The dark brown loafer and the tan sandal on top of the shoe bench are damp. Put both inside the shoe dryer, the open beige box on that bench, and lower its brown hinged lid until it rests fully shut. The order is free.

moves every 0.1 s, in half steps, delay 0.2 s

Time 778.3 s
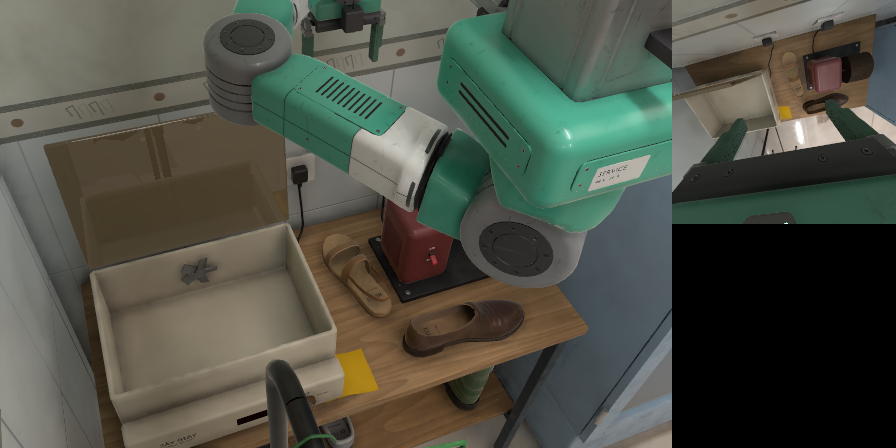C547 R514658495500600500593500536110e484608414

hold
R501518498
R503546495500498500500
R504576491500496500500
R505596489500496500500
R508608486500496500500
R509610487500496500500
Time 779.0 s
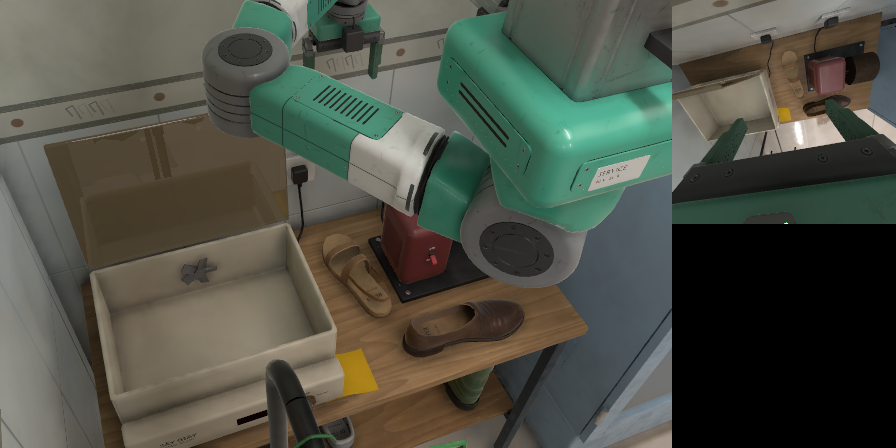C547 R515669494500600500593500538110e484612414

R508612486500496500500
R509610487500496500500
R508610486502496501500
R508610489503494500500e507564493
R506610487e510564492
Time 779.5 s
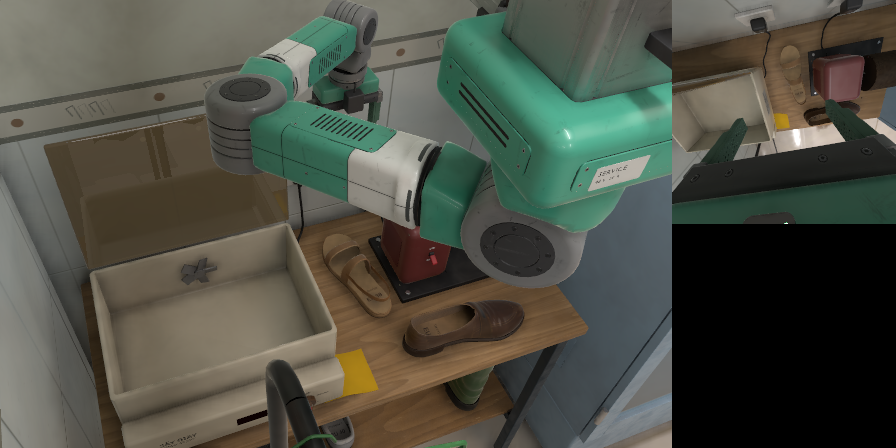C547 R517695491500600499591500541110e483626412

R508610486500496500500e513560495
R506610487500496500500e517558497
R509610487500494500500e519558497
R509612487502494501500e524558500
R511610488502494501500e527558500
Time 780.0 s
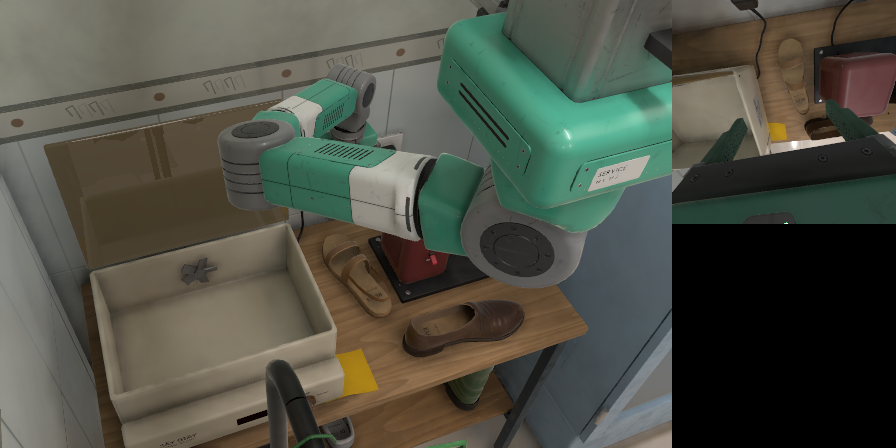C547 R519727487501600500589500545110e486641411

R512610489500494500500
R515608489
R519600491
R520590492
R521574495
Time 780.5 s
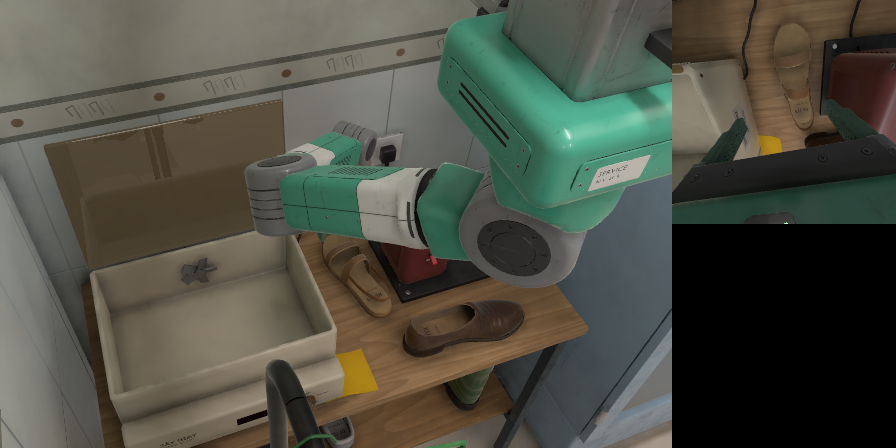C547 R522755484500600499587500549110e494656412

R519558497
R513538499
R507516500
R500502500502500501500
hold
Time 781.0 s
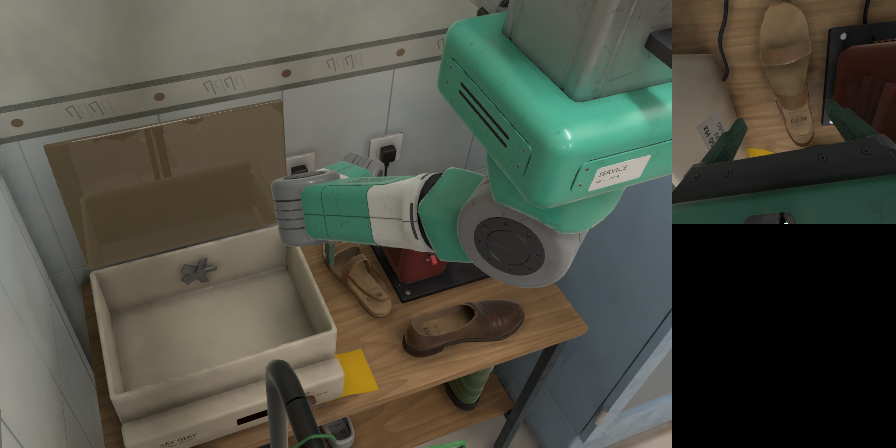C547 R527771483500600499587500549110e503665415

R500500500
R503512507
R507534515
R510546514
R509546509
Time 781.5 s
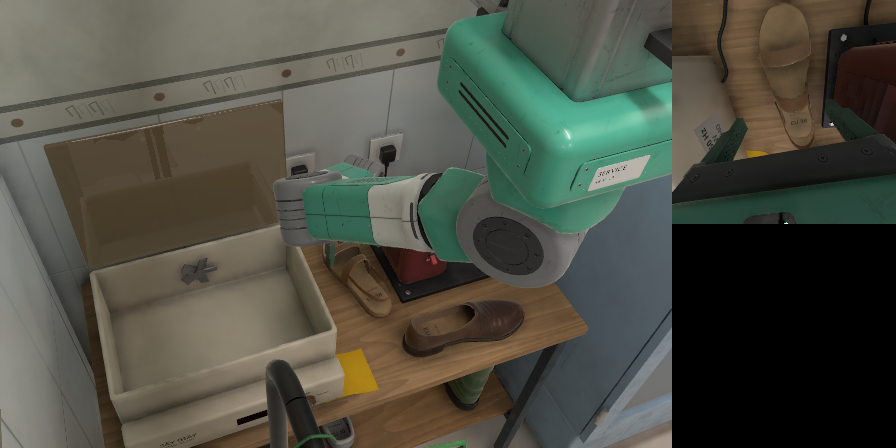C547 R527773484500600500587500549110e504666415

R502542504
R500540503
R500538500
R500540500
R500540500
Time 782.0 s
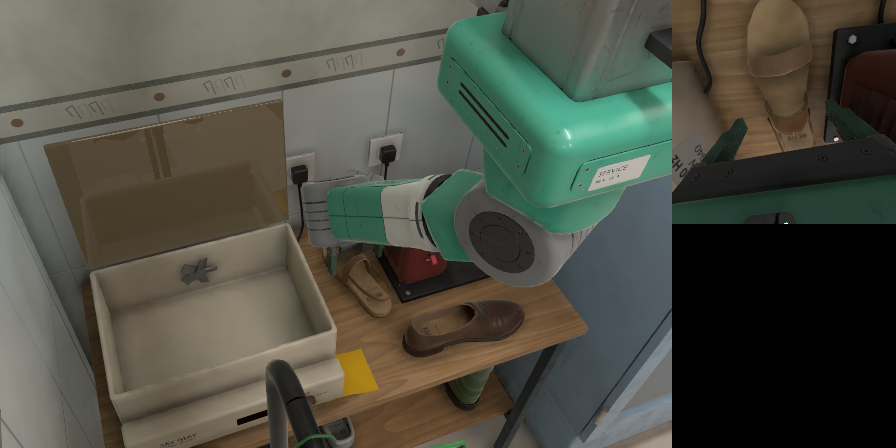C547 R528784486500600500587500549110e513671419

R502538501
R500528500
hold
hold
R499500502502500501460
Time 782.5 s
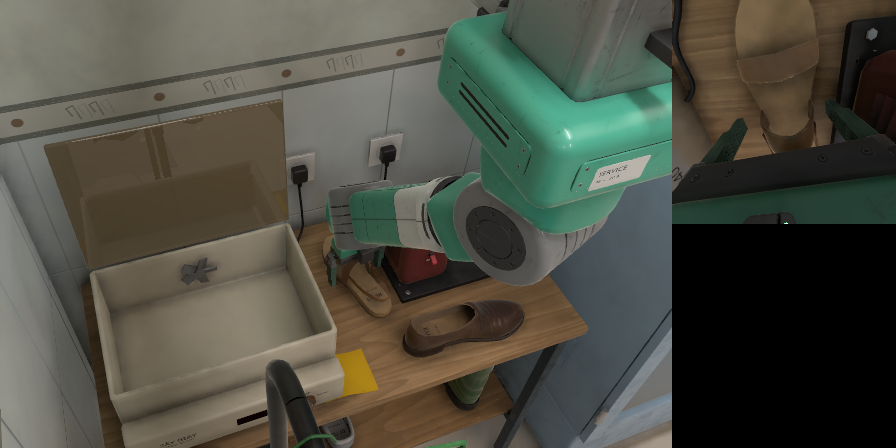C547 R528793486500600500587500549110e523676422

R502500501500500500460
R500500500500500500460
R500500500500500500460
R498500499500500500466
hold
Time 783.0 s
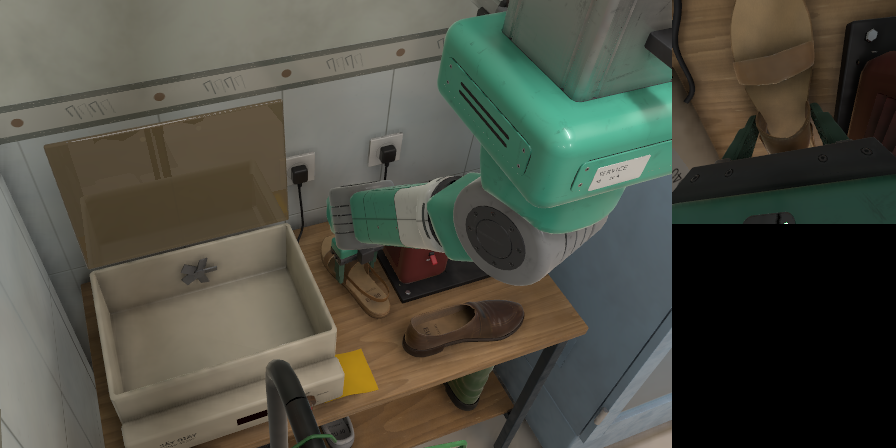C547 R528793486500600500587500549067e524676422

hold
R498492499
R497476498
R494456498e449484479
R490442498
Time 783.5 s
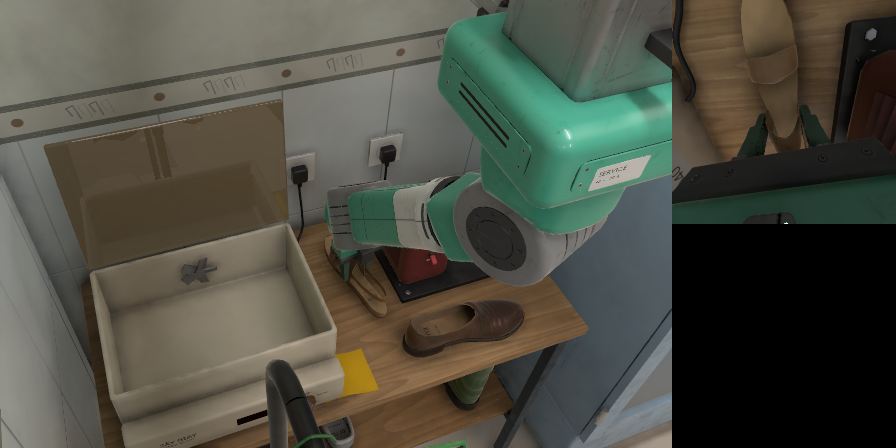C547 R528792485500600500587500549044e523676422

R491436496500500500490
R491434496
R495450497
R497476498500500500490
R501494498498500499490
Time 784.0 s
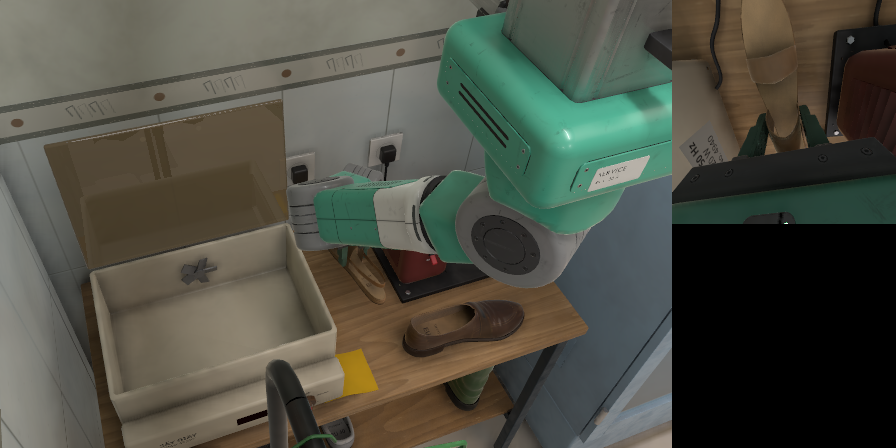C547 R526777485499600501587500549043e508669416

R500500500498500499490
hold
hold
R501492498
R503458495
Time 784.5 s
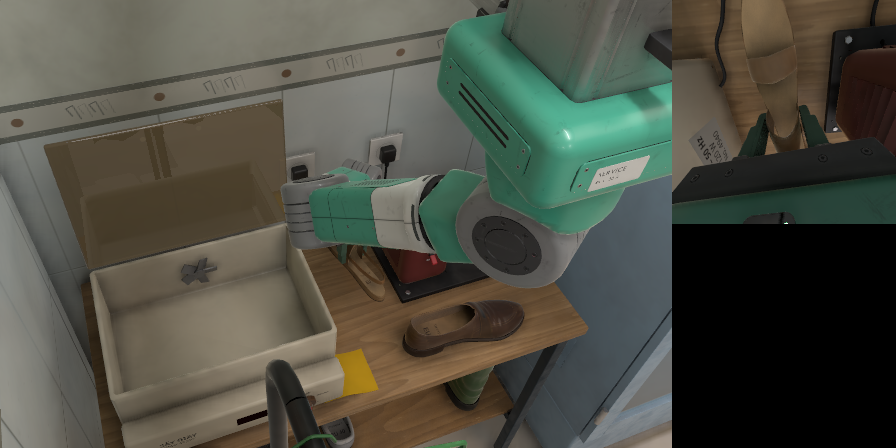C547 R526776484500600500587500549042e506668416

R504420491
R503394485
R504386481e442450467
R500384473
R495392465501498498500
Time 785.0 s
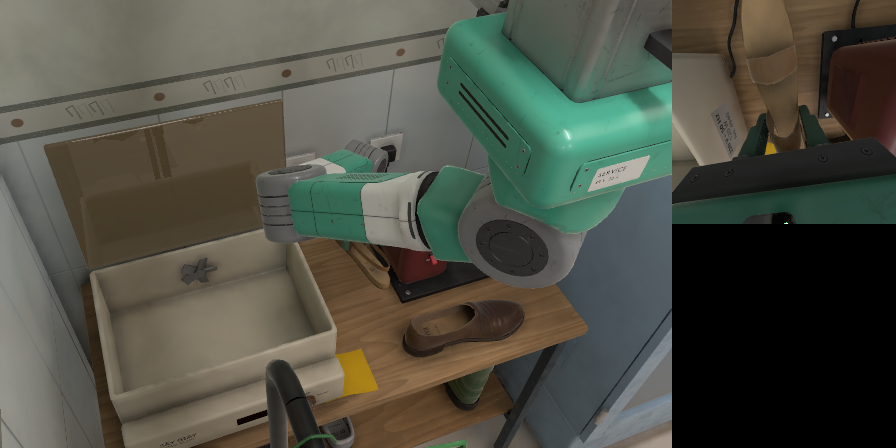C547 R527759482499600500587500549042e498661413

R486412454500488500500
R479436443498476499500
R473458437498466499500
R467470433498460499500e469496422
R462482429498460499500
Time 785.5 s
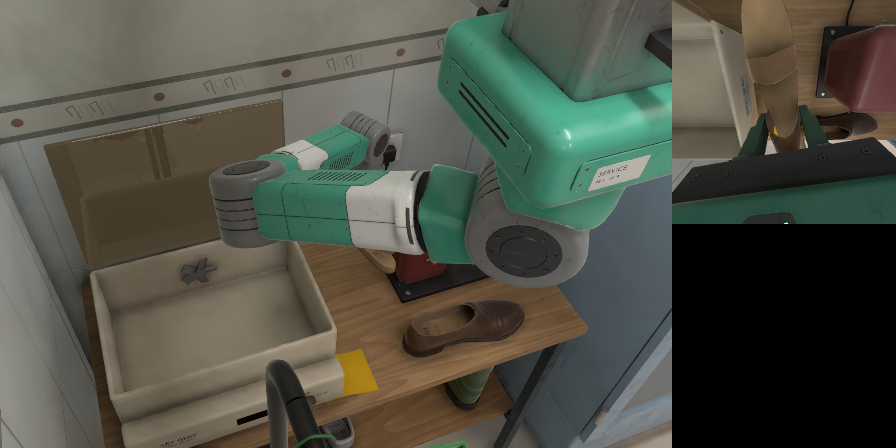C547 R524736471500600501581500558042e484649401

R453488431498460499500
R444492437500460500500
R439494445500460500500e489498422
R435494457500460500500e494500432
R433496470498460499500e497502444
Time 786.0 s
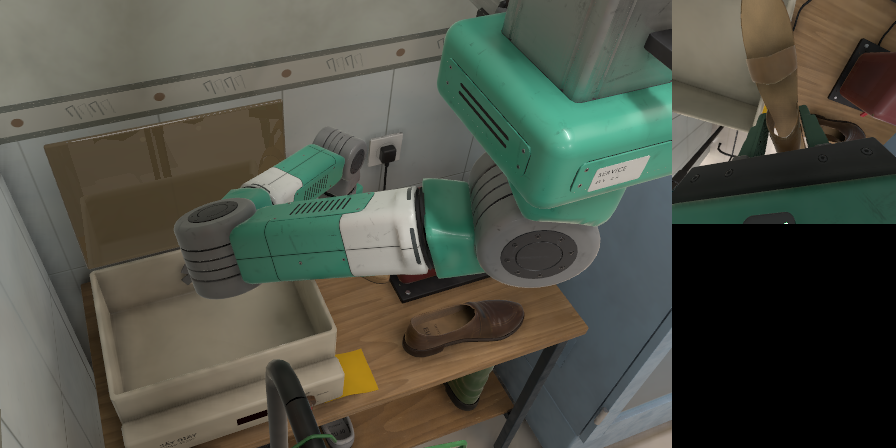C547 R512732454500600501555499583042e478648380

R431498481500460500500
R430498488500460500500
R427500496500460500500
R422500504500460500500
R415502509500460500500
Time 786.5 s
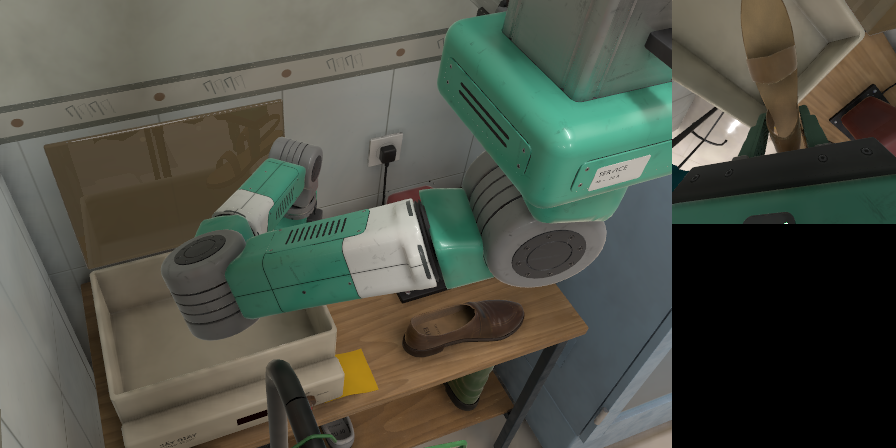C547 R494732448500600500523499597042e477648367

R413502512500460500500e502506504
R412504514502460501500e503510510
R416506515500460503500e503508517
R424512515500460503500
R435526513500464500500
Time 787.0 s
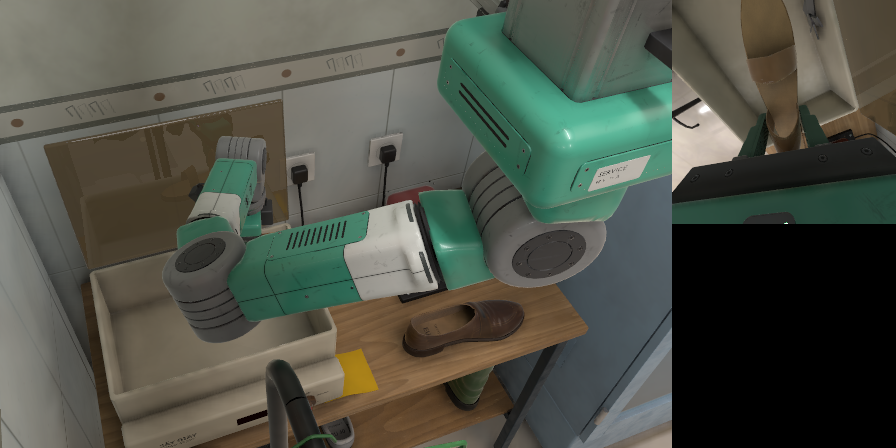C547 R473733450501600501486499599042e477649367

R447556509500476500500
R460586509500488503500
R478608507500496503500
R493612503
R502612501
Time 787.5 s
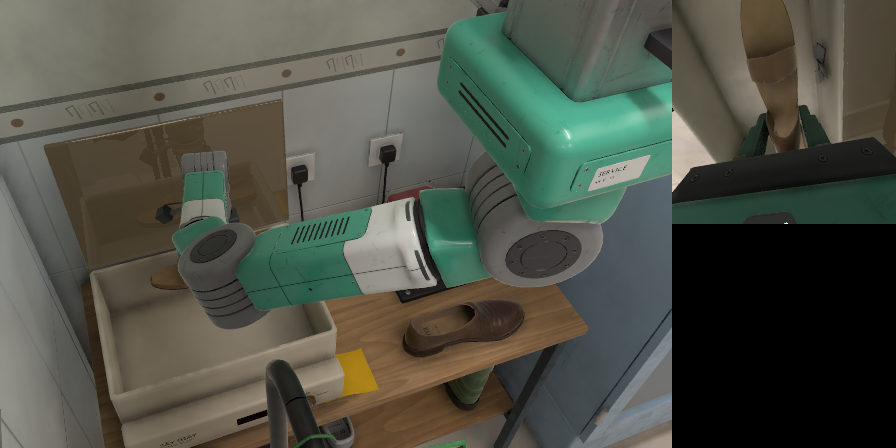C547 R458747453501600500464500593042e480655375

R502608501
R502594501
R500580503
R500562503
R500550503
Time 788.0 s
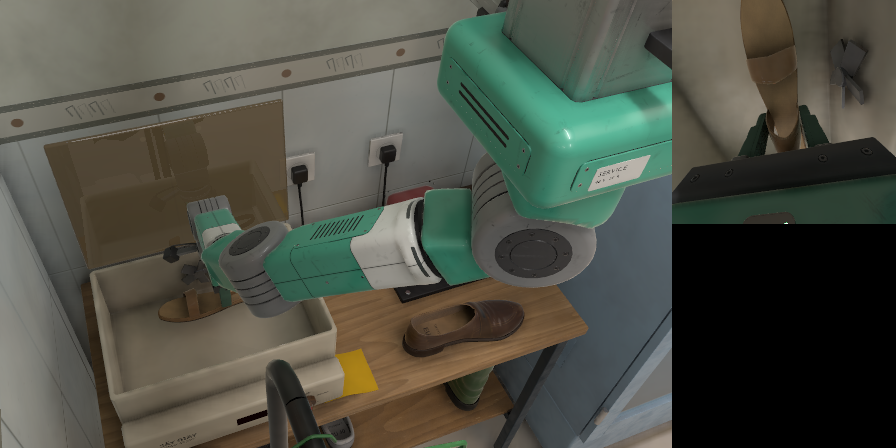C547 R458774453501600500464500593042e489667387

R502540501
R502532501500502500540
R500518500499502502540
R499506502499500502540
hold
